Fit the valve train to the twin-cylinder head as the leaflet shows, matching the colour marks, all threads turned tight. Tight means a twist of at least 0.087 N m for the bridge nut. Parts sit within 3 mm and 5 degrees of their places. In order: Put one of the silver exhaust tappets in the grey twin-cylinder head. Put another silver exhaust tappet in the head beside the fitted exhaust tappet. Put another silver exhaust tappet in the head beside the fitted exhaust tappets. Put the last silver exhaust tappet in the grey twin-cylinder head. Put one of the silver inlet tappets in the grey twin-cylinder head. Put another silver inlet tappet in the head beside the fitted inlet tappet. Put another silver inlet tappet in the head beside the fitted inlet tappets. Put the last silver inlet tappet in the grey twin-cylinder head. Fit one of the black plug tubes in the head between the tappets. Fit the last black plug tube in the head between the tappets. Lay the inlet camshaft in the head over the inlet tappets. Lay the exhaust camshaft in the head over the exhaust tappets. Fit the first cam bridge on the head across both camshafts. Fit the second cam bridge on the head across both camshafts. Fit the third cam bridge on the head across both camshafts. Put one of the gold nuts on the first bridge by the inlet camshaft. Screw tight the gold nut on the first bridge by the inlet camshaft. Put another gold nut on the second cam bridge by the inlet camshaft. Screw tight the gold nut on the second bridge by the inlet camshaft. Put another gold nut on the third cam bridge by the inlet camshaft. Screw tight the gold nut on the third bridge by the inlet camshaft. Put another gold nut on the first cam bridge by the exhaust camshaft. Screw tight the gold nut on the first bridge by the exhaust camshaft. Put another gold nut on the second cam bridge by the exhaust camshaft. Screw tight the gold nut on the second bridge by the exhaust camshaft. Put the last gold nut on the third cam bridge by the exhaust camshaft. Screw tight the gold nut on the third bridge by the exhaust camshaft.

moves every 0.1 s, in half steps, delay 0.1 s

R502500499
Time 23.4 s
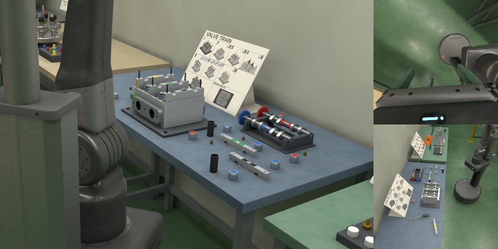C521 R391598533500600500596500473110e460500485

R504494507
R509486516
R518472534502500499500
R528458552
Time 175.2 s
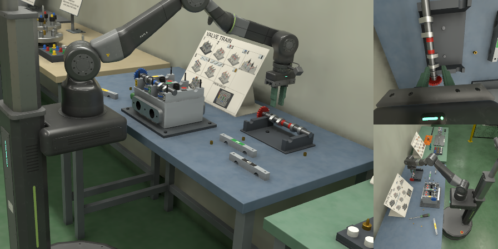C521 R594651690499600500418499443030e508553686

R497516501
R497508501
hold
hold
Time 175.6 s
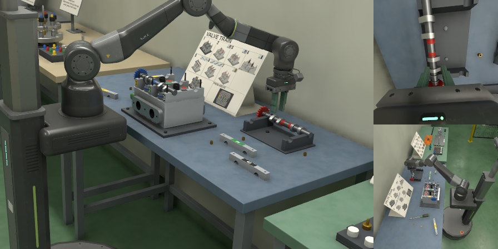C521 R595654690500600500418500443030e510556687

hold
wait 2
R494496501
R493496503
hold
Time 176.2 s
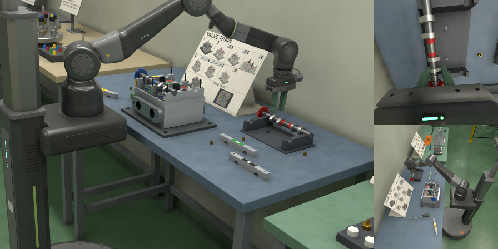C521 R594654691500600500418500443030e510556687

hold
hold
R499506502
R501516503
R505530503
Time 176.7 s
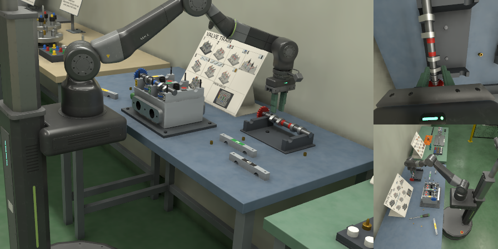C521 R594655691500600500418500443030e510556687

R508538505
R505538503
R501530503
R497522501
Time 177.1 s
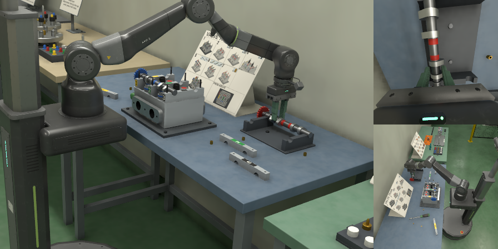C521 R596664692500600500418500443030e513563688

R497518501
R499508497
R501502496
hold
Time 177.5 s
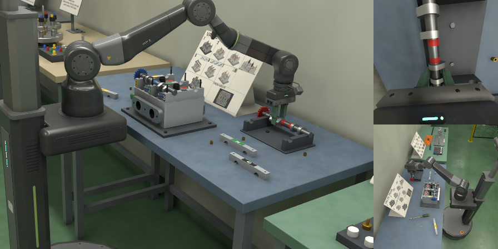C521 R596667691500600500418500443030e514565688

hold
R497496501500500500470
hold
hold
hold
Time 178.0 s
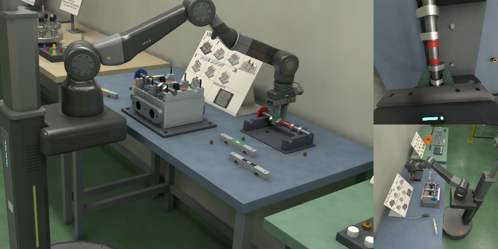C521 R596667691500600500418500443022e514565688

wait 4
R497486501
R497470501
R497446501
R498428499
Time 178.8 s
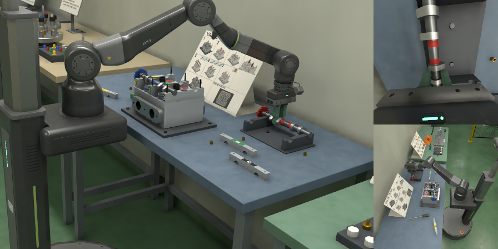C521 R596665691499600500418499443022e513562687

R496422499
R488416504
R465414513
R440418523
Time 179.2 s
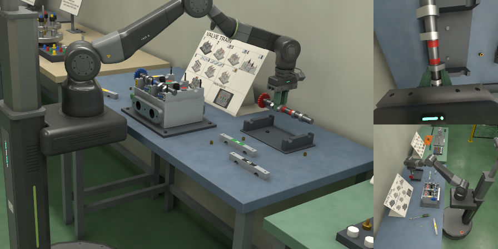C521 R595649692499600501418500443022e508552687

R419426528
R414432529
R410442532497500501500
R407448532
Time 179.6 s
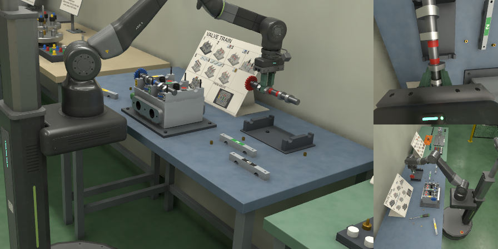C521 R578635698500600500418500443022e493534688

R403452534
R403452534
R403456534
R403460534
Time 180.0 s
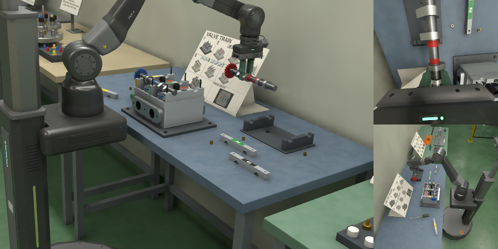C521 R560628704499600500418499443022e481524689

R400464535497500501500
R398466536
R398472536
R399474534
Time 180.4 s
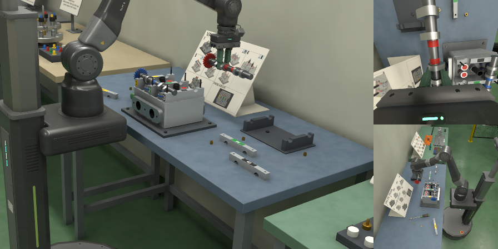C521 R539621712499600499418499443022e464514689

R399478537499500502500
R399484537
R398492536
R399502534
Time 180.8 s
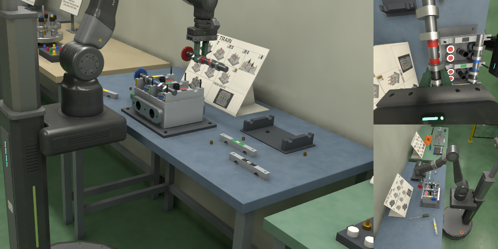C521 R518618719498600499418498443022e449508687

R407518532
R422534528
R450550517
R474556507
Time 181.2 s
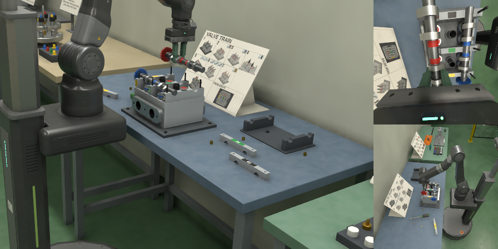C521 R497624727498600499418498443022e441506689

R490544501
R497524498
R499508497
R499502497
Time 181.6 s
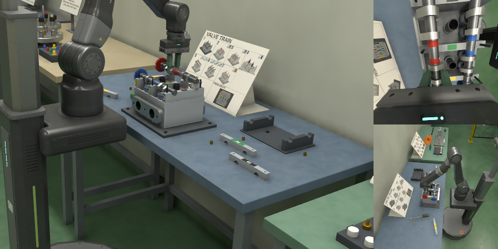C521 R495634728498600499418498443022e444507693

hold
hold
hold
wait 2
R499494497497500498500
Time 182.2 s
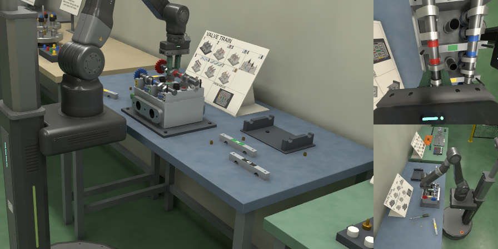C521 R495635728498600499418498443022e444508693

R501494496
hold
hold
hold
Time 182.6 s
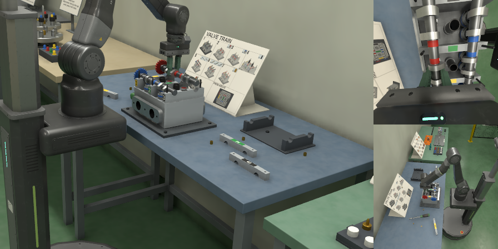C521 R495635727498600498418497443022e444508694

R498494499
R498500499500500500500
R497504498
R497504498
R498502499
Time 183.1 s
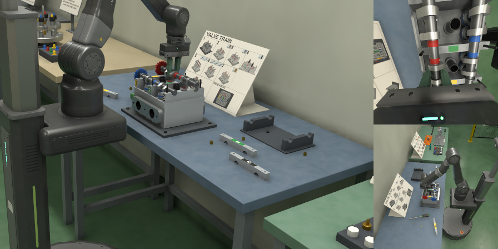C521 R495637727498600499418497443022e445508694

R499502497
R499502497
R499504497
R498504499
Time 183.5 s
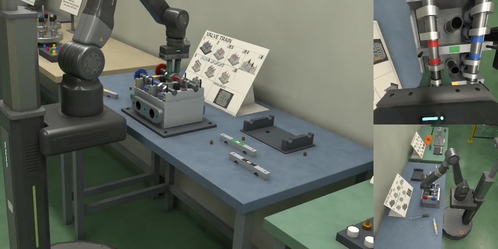C521 R495639727498600499418497443022e446509696

R498504499
R498502499
R499500497
hold
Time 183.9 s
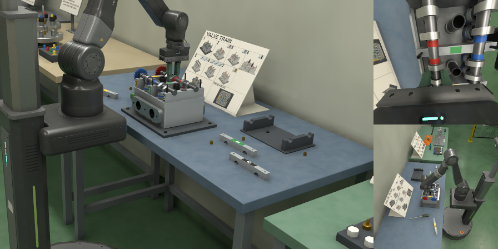C521 R495641727498600498418497443022e448510698

hold
R498492499498500499500
hold
hold
R499492497
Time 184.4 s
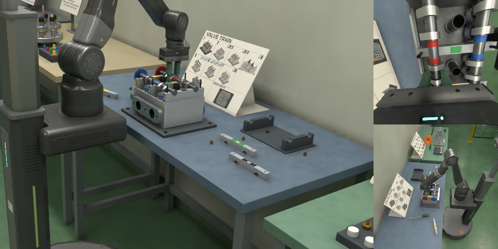C521 R495641727498600498418497443022e447510698

R498492499
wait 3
R498498499500500500510
R498498499500500500508
hold
hold
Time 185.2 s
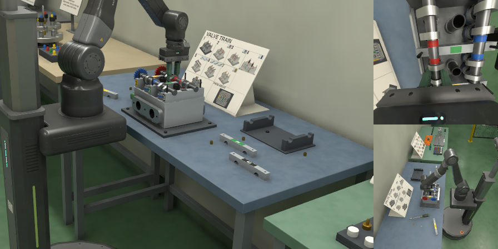C521 R495641727498600498418497443022e448510698

hold
hold
R499500497
R498502499502500501500
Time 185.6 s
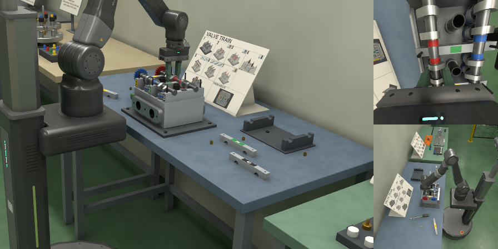C521 R495641728498600497418497443030e448510698

R497502501
R497500501502500501500
hold
hold
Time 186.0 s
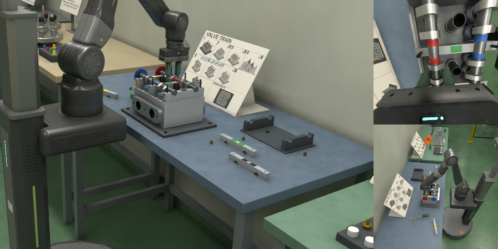C521 R495642728498600498418497443030e448510698

R498486499
R498472499
R498454499
R496444499500500500506
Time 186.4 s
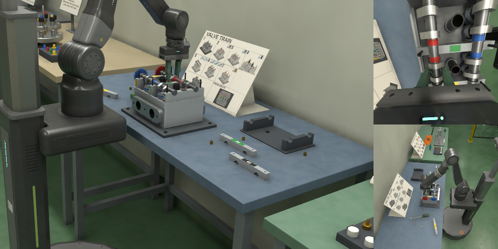C521 R495638728498600499418497443030e445508695

R479444510500498500500
R459450526500494500500
R436466542500492500500
R420482553500492500500
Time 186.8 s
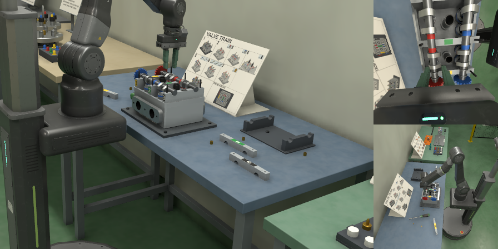C521 R491627731498600499419497441033e439506690

R412496557500490500500
R409506558502490501500
R410514556502490501500
R412520557502490501500
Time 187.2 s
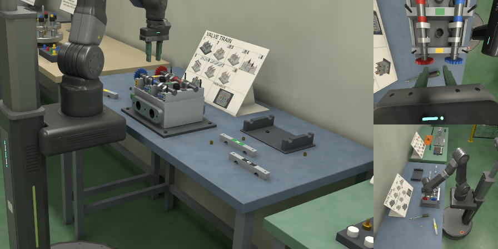C521 R473626743499600499423498436036e431504691

R414524558502490501500
R415528557503490499500
R416532555503490499500
R416536555502490501500
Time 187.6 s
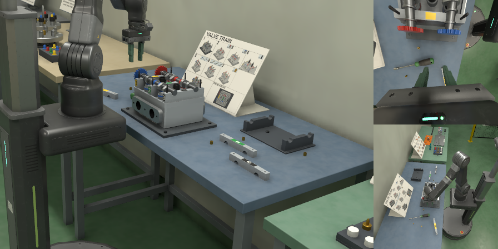C521 R454631755499600499428499430036e425506698

R417540553502490501500
R420544553502490501500
R423552552502492501500
R428560548502492501500
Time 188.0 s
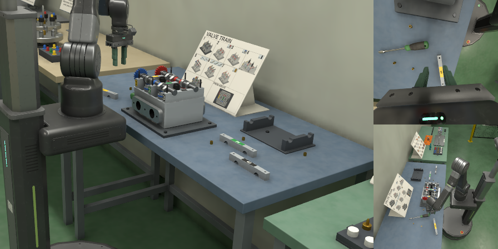C521 R434640769500600499435499424036e417512713

R441566538502494501500
R456568526502496501500
R477554513
R493536503502498501500
